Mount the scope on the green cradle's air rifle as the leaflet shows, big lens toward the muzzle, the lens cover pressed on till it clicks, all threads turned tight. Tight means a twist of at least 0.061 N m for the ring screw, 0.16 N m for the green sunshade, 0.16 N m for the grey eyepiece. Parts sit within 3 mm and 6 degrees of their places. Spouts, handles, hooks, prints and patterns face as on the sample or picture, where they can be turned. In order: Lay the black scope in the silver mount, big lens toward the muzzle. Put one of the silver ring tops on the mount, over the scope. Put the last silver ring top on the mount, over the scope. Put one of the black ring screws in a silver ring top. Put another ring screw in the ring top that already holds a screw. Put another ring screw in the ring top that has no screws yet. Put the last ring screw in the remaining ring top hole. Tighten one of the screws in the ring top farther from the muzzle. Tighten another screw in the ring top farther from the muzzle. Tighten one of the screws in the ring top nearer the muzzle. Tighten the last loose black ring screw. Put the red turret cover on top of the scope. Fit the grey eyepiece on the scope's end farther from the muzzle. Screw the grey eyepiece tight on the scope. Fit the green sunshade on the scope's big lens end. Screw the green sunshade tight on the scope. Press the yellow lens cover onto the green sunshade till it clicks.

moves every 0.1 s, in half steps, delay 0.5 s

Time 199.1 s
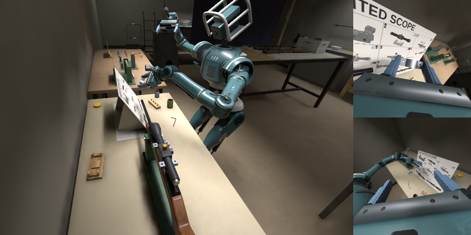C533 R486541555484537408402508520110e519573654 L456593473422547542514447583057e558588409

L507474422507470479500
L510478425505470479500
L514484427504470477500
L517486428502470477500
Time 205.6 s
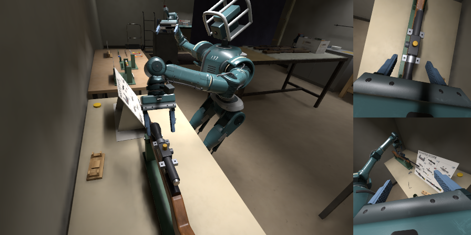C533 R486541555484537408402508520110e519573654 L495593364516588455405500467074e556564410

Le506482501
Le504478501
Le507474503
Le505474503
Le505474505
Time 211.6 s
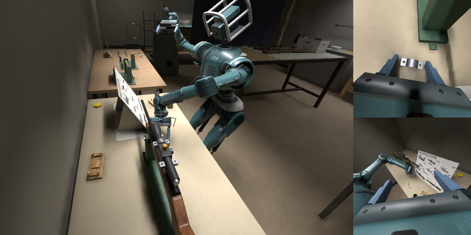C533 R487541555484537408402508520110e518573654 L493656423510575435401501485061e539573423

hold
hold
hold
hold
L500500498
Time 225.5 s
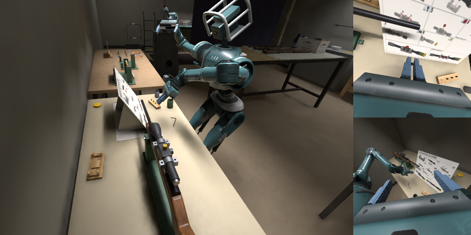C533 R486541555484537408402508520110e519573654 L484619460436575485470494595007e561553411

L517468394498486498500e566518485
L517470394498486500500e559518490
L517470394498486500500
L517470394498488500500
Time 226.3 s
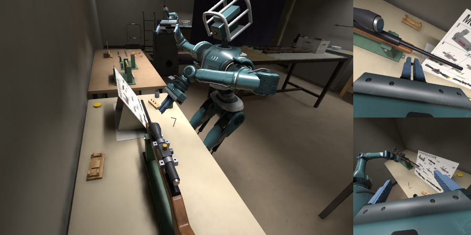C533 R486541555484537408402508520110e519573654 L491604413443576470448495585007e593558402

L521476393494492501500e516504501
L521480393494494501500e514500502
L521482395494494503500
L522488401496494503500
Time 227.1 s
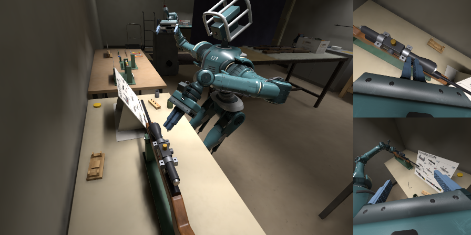C533 R486541555484537408402508520110e519573654 L501593366446574459438498578007e604564401

L505498479
hold
L500500498498500500500
hold
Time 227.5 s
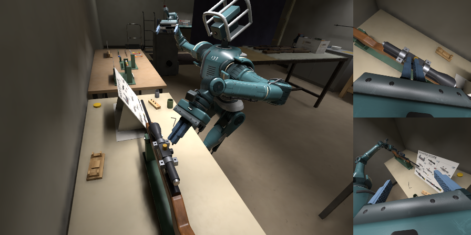C533 R486541555484537408402508520110e519573654 L505592348446571456436499577007e603565401

hold
hold
L495502497
L488506490
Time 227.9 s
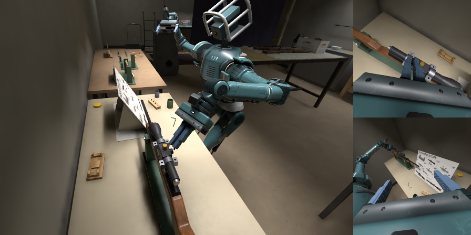C533 R486541555484537408402508520110e519573654 L506592346446571455436500577007e603565401

L477514482
L470520477500500498500
L469520475
L472518476e462484502
L481514485
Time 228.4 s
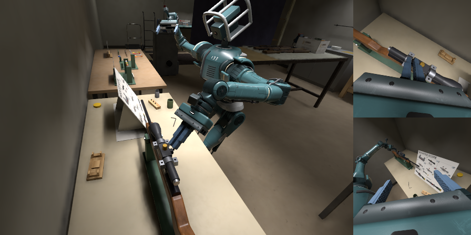C533 R486541555484537408402508520110e519573654 L504592344445571455436500577007e602564401

L491510493
L497512496
L500510498
L500510500
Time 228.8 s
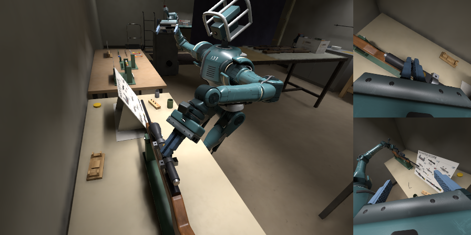C533 R486541555484537408402508520110e519573654 L498597339446571455436501577007e593561401

L500510502
L500508500
hold
L500504500
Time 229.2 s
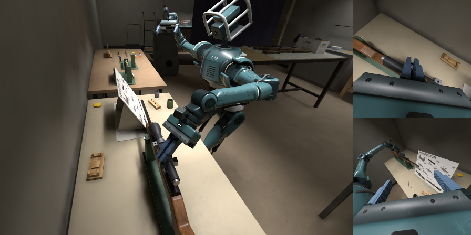C533 R486541555484537408402508520110e519573654 L497599338446571455436501577007e591561401

hold
hold
L500504500502500498510
L500504500502500498506
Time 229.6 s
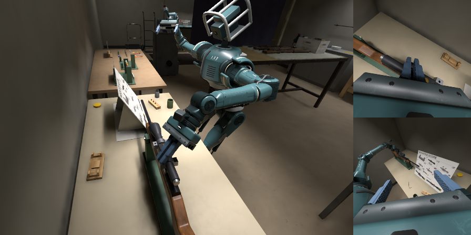C533 R486541555484537408402508520110e519573654 L497600338446571455436501577007e591562401

L500502500500500500500
hold
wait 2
L502494500
L505486503
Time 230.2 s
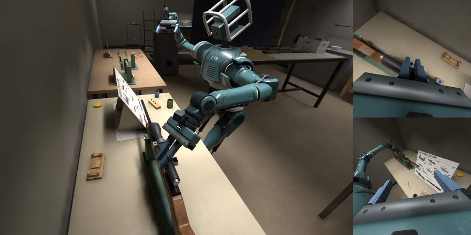C533 R486541555484537408402508520110e519573654 L497601338447572455436501577013e591562401

L506476511
L508468521500502500505
L507466539500508498500
L502472561502512498500
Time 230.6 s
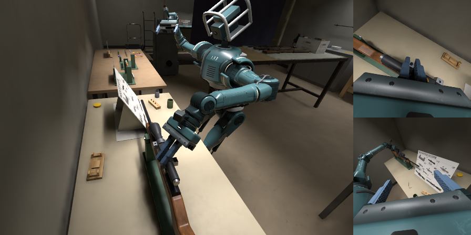C533 R486541555484537408402508520110e519573654 L497600338446571455436501577013e591562401

L496484584503516495500
L490496599503520493500
L487506606503522493500
L489514607503522495500
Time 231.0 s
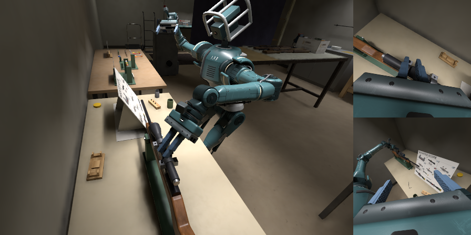C533 R486541555484537408402508520110e519573654 L498594343445571456438501579018e595561401

L489518607503522495500e508500501
L489524607503522493500e504496501
L487526607503522495500e500498500
L489532607503522495500e494502499
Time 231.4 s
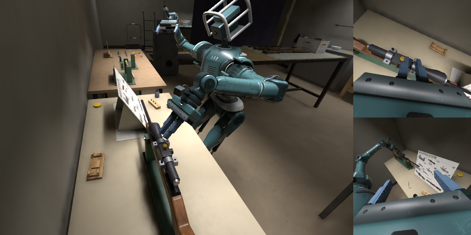C533 R486541555484537408402508520110e519573654 L496592364443574466450502587018e600563401

L491534605501520496500e490496500
L493536603501520496500e486492500
L493536603503520495500
L491538603503520495500
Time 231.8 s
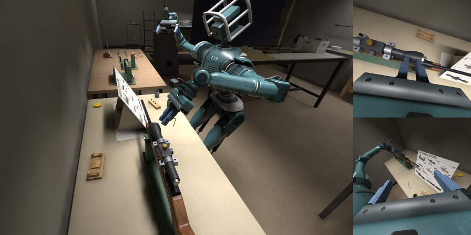C533 R486541555484537408402508520110e519573654 L494597388441577477465501594018e601563401

L490538601502518498500
L492538601502518498500
L493540603502516498500e450480506
L492540601502516498500e443476509
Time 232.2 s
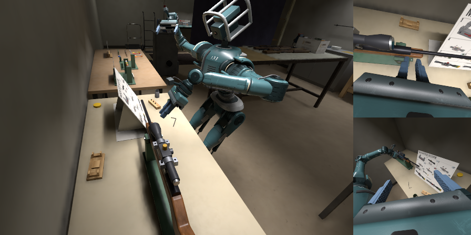C533 R486541555484537408402508520110e519573654 L492605411440579487480501598018e598562401

L492538601502516498500e435482513
L492538601502516498500e428488516
L490538601502516498500e422492521
L490538601502514498500e415494528
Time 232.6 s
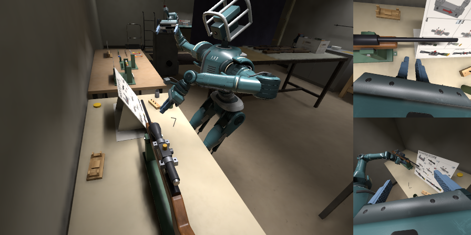C533 R486541555484537408402508520110e518573654 L490614434441581495493500600018e588558402

L493536603502514498500e414500532
L492534601500514500500e413508539
L490536601500512500500e412512545
L490536601500512500500e413516553
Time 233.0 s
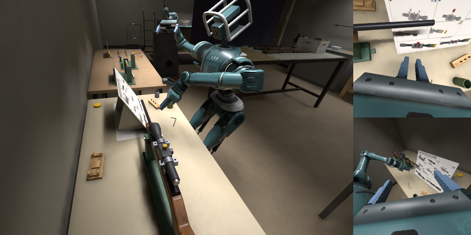C533 R486541555484537408402508520110e518573654 L488622456442582503505500600018e572555406

L490534601500512500500e418520558
L490534599500512498500e422524566
L488532597500512498500e428526569
L489532591500510500500e438528567
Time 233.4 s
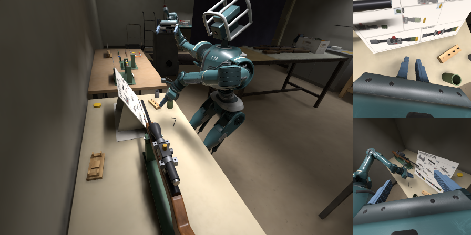C533 R486541555484537408402508520110e519573654 L486630479444582509515500599018e552556414

L491526579500508500500e451524561
L494520564500506500500e464518553
L497514541
L498508523500502500500
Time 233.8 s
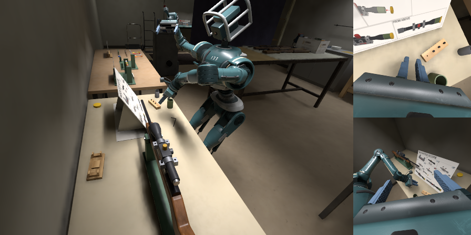C533 R486541555484537408402508520110e519573654 L483638501446583514524500597018e535561429

L498502511
hold
hold
hold
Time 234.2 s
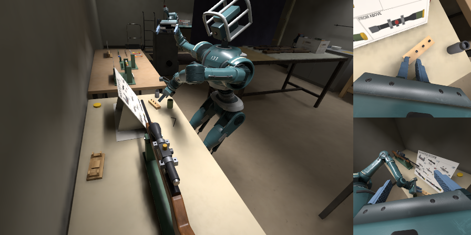C533 R486541555484537408402508520110e518574654 L482643516446583516528500596018e526566440

hold
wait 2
L500500498
hold
hold
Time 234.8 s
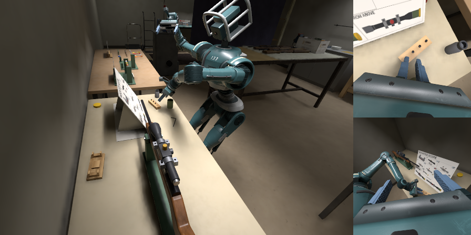C533 R486541555484537408402508520110e518574654 L482643517446583516529500596018e525566441

hold
L494502501
L488504504
L479508508502502502500
L469512511
L467518509
L473520509
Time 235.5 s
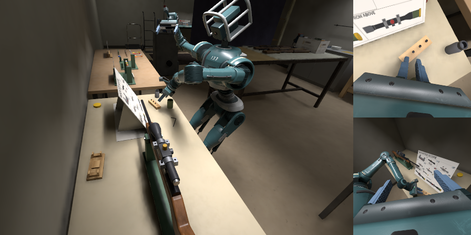C533 R486541555484537408402508520110e518574654 L481643517446583516529500596018e525566441

L481520507
L488520504e494508511
Re504496501 L492514501
L496510501
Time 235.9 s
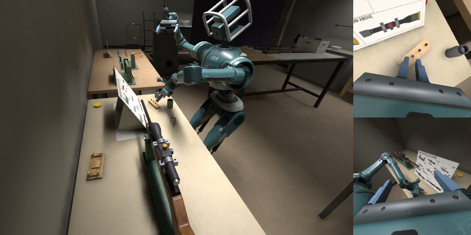C533 R486541555484537408402508520110e518574654 L476646519446582517530499595018e524569444

hold
hold
L500498500500500500482
hold
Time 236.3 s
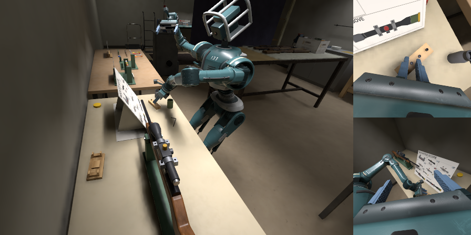C533 R486541555484537408402508520110e519573654 L472650520446582517530500595018e523571446

L500500500
hold
hold
hold
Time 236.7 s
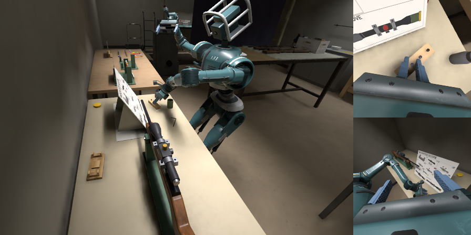C533 R486541555484537408402508520110e519573654 L472651520446582517530499595018e523572446

L500496500
L500492500
L500484500
L502476500
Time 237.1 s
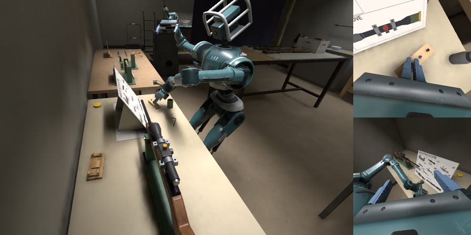C533 R486541555484537408402508520110e519573654 L472651520446582517530499595007e523572446

L503470493
L504466485
L508464464502496498500e521468466
L515464443502492498500e531466452
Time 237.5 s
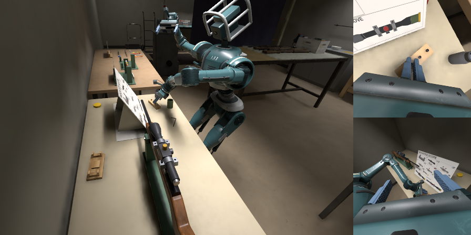C533 R486541555484537408402508520110e519573654 L472649520446582517530499595007e523571446

L522466421503490495500e544466438
L523466407503490495500
L524466401503488495500
L524468399503488495500e573478429
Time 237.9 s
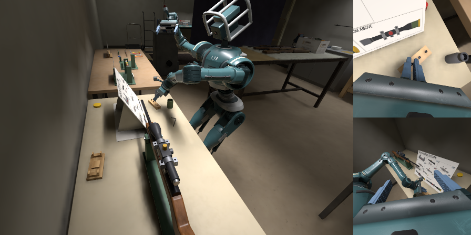C533 R486541555484537408402508520110e519573654 L473641516446583517529499596007e525565441

L522468399501488496500e578478434
L520468399501488496500e582482442
L520470397501488496500e585486448
L520468397501488496500e588492453
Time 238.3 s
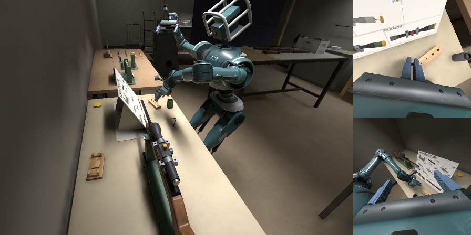C533 R486541555484537408402508520110e519573654 L478634496447584515520495598007e538559426

L520468397502488498500e587498461
L517470396500488498500e584504466
L517470396500488498500e579508473
L517470396500488498500
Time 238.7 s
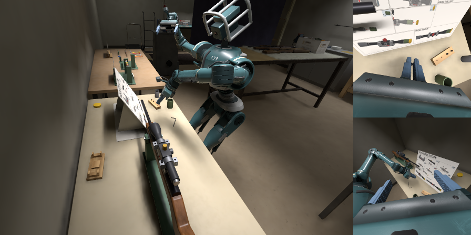C533 R486541555484537408402508520110e519573654 L483627474448585512511493599007e557555412

L519470395500488498500
L519468395498488498500
L520470397498488498500
L520470397498488498500
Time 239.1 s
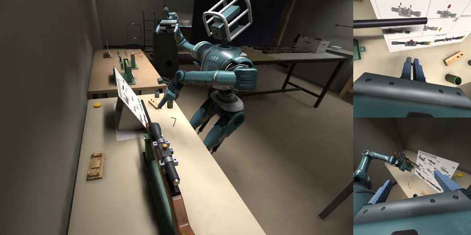C533 R486541555484537408402508520110e519573654 L487619451449586508502492600007e576556404

L519472395498488498500
L521470395498488500500e538510500
L524470397498488500500e535508500
L524472397496488501500e531508501
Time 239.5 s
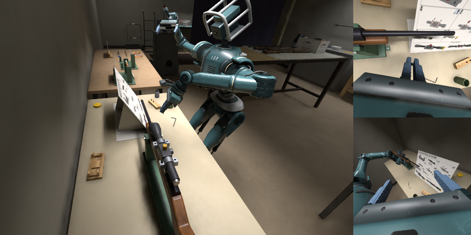C533 R486541555484537408402508520110e519573654 L492613428449586503493493599007e591560401

L525474396496488501500
L528474398496488503500
L530474398496488503500
L532474397496488503500
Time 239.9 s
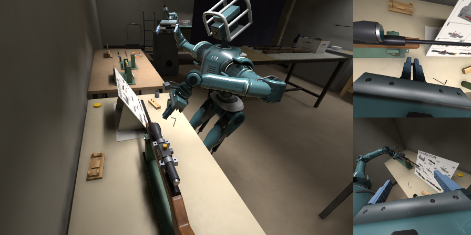C533 R486541555484537408402508520110e519573654 L497606404450586498484494599007e599564401

L532476399496488503500
L534478401494488503500
L535478407494488503500
L537480415496490503500
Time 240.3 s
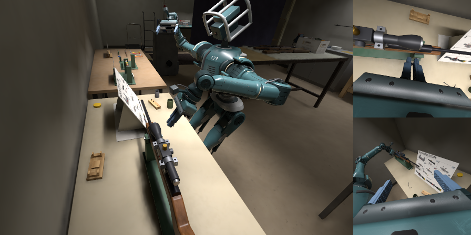C533 R486541555484537408402508520110e518573654 L503600381449585491476496597007e604566401

L531484430496492503500
L523490445496492503500
L515494465
L509496480498498500500
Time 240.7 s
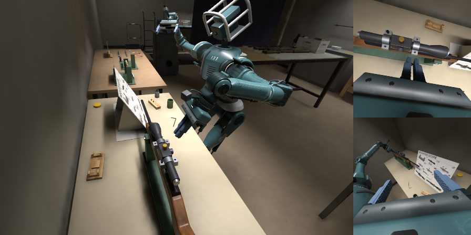C533 R486541555484537408402508520110e518573654 L511595360448584484467498594007e605566401

hold
hold
hold
hold
